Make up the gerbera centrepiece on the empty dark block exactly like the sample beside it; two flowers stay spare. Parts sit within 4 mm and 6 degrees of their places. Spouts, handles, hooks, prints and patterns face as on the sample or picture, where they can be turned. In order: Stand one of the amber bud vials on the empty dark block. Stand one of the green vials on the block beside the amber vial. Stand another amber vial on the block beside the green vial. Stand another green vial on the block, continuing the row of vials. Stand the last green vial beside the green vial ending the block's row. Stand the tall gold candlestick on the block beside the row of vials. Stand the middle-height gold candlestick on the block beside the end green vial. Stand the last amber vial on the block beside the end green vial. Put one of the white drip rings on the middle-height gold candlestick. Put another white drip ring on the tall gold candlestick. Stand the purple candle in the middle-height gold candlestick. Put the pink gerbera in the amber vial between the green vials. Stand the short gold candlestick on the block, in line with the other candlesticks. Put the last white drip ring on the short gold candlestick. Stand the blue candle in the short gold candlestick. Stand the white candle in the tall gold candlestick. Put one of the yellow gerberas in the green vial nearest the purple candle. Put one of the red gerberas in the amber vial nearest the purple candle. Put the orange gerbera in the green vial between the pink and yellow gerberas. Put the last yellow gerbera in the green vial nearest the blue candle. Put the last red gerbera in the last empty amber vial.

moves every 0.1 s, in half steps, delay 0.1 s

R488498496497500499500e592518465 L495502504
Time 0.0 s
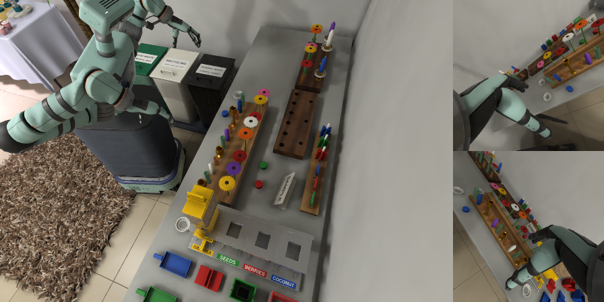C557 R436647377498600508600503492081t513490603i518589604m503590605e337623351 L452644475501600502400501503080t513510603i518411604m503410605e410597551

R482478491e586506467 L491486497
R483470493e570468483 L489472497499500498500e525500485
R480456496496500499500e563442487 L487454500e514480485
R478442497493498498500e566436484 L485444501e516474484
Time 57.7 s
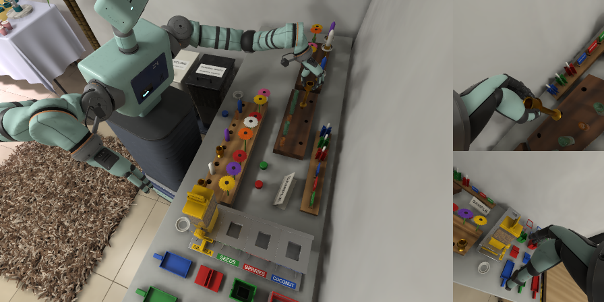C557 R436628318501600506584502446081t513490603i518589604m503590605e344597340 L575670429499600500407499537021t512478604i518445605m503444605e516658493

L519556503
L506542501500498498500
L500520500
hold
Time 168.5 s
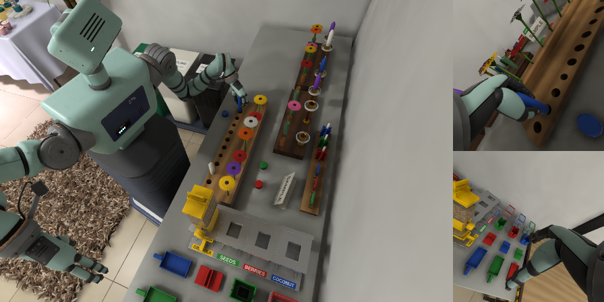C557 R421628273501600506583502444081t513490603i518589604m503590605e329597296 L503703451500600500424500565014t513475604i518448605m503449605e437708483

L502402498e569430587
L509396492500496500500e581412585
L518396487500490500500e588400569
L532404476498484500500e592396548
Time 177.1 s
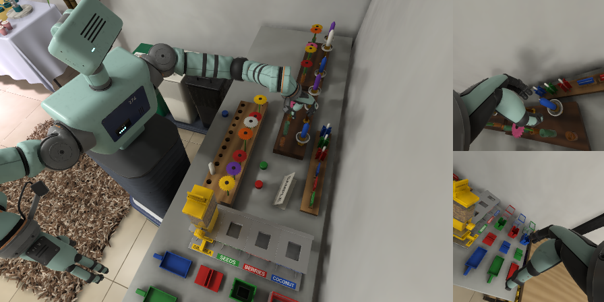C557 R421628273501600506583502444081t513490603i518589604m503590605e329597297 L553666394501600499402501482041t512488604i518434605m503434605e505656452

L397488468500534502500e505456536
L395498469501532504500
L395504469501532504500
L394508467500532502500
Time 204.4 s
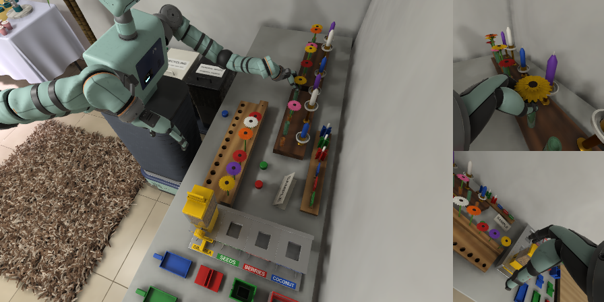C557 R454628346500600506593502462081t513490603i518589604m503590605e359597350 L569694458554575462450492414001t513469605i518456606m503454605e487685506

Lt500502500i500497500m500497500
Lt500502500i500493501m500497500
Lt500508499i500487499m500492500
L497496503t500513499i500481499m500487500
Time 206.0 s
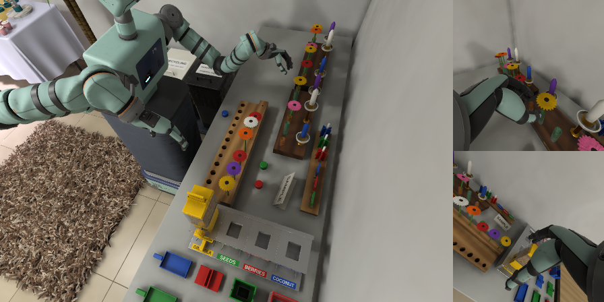C557 R454628346500600506593502462081t513490603i518589604m503590605e359597350 L550667456551574456441493420029t513482604i518440605m503440605e481688495

L420506440499526494500e466528487
L420520440500526496500e467530500
L421528441500526496500e468530506
L423534441499526494500e469530510
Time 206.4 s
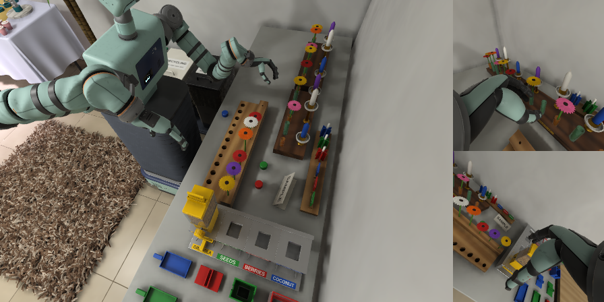C557 R454628346500600506593502462081t513490603i518589604m503590605e359597350 L532670442545572447426496433029t513482604i518440605m503440605e473695493

L426544443498526495500e472530517
L430552446498524496500e477528526
L440566455499520498500e484524538
L454578466499516498500e490520546
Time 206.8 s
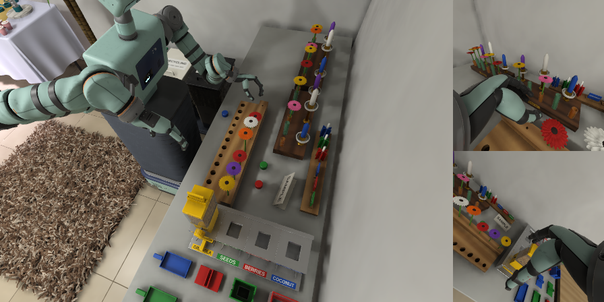C557 R454628346500600506593502462081t513490603i518589604m503590605e359597350 L517681430538570439416499446029t513482604i518440605m503440605e468701498

L475582478500510500500e496514546
L494574487e504508538
L503554488
L508534488
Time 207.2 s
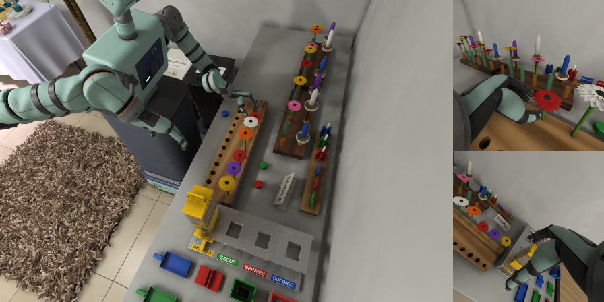C557 R454628346500600506593502462081t513490603i518589604m503590605e359597350 L515697426536570438414500450029t513482604i518440605m503440605e468703505

L506514493
hold
hold
hold
L503504497499502498500t500497500i500503500m500502500
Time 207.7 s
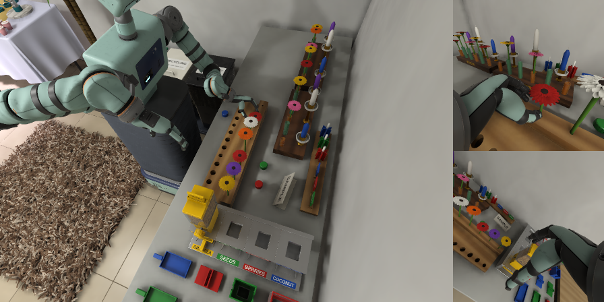C557 R454628346500600506593502462081t513490603i518589604m503590605e359597350 L516699424535570437413499450029t513482604i518440605m503440605e468703505

L507512490t500494500i500505500m500504500
L508516488i500505500m500504500
L508514488t500495500i500506500m500504500
L506512489t500496500i500506500m500504500
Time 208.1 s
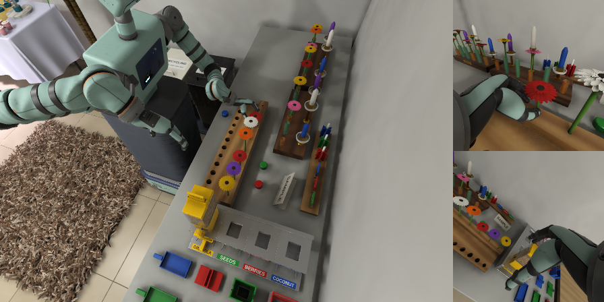C557 R454628346500600506593502462081t513490603i518589604m503590605e359597350 L518703421536569437413500451017t513476605i518446606m503445605e469702505

L504510489t500496500i500506500m500504500
L502504495t500496500i500506500m500504500
Lt500496500i500506500m500505500
Lt500496500i500506500m500505500
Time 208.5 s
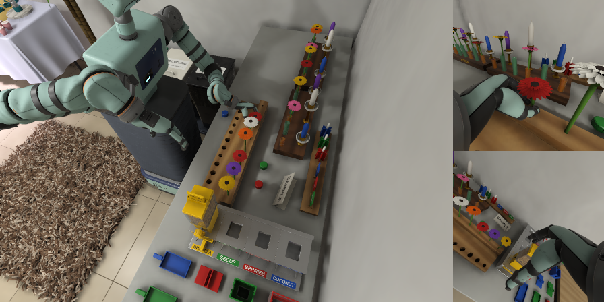C557 R454628346500600506593502462081t513490603i518589604m503590605e359597350 L518705420536569437413500451007t513471605i518453606m503450605e470701504

Lt500495500i500506499m500505500
Lt500495500m500505500
Lt499500500i500502500m500505500
Lt500498499m500501500
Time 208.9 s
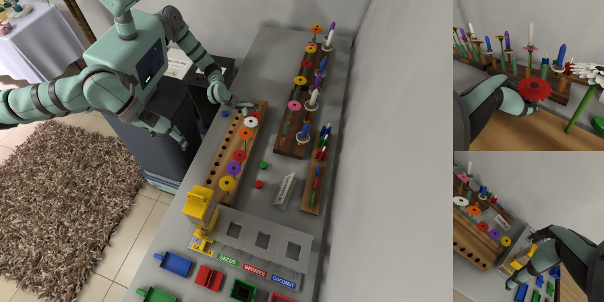C557 R454628346500600506593502462081t513490603i518589604m503590605e359597350 L518704420535569437413500451001t513470605i518456606m503455606e470701504

L499496503t500494498i499505498
L499484503i499504498e507492497
L498468501t501493498m501501499e508490490
L499460503
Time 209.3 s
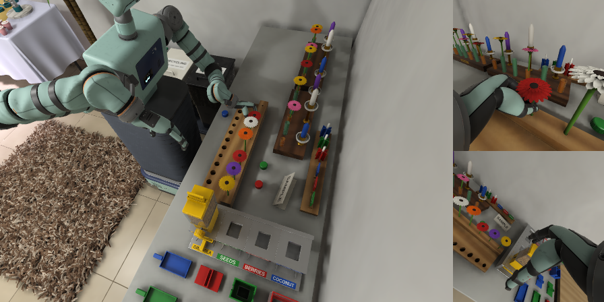C557 R454628346500600506593502462081t513490603i518589604m503590605e359597350 L518701420535569437413500451000t513468605i517457605m503454605e471700503

L499456503i500504499
L499444503t500495499
L502434504e507488471
L514422516500494500500e512482468
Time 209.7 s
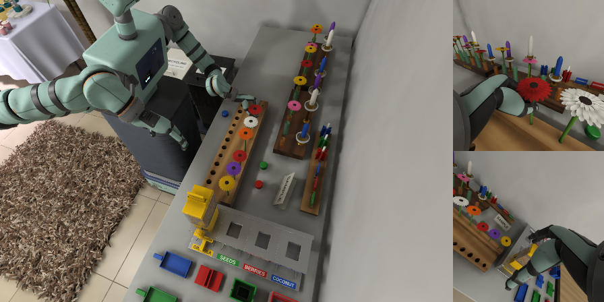C557 R454628346500600506593502462081t513490603i518589604m503590605e359597350 L518690420535569437413500451000t513468605i518457606m504454605e471699499

L528414529502488499500e512478464
L542418545502484499500e514474467
L554430557501480502500e518474477
L564438563501476502500t501494498e523472483
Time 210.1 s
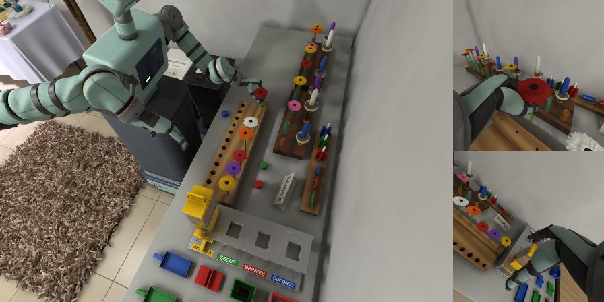C557 R454628346500600506593502462081t513490603i518589604m503590605e359597350 L530672431542571443420499440000t513468605i518457606m504454605e474694492

L567444566503474501500e527468488
L567448566503474501500e532466494
L568452568503472501500e535464500
L570456572503472501500e537462505
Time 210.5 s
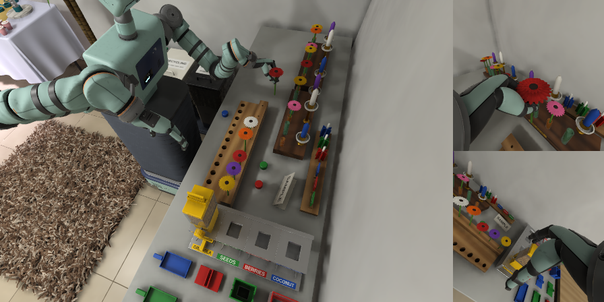C557 R454628346500600506593502462081t513490603i518589604m503590605e359597350 L545661445551572454434499425000t513468605i518457606m504454605e480686490

L572460573502472499500e538460511
L574468572502472499500e539460518
L575480574501472502500e538462527
L572504573501472502500e534470535
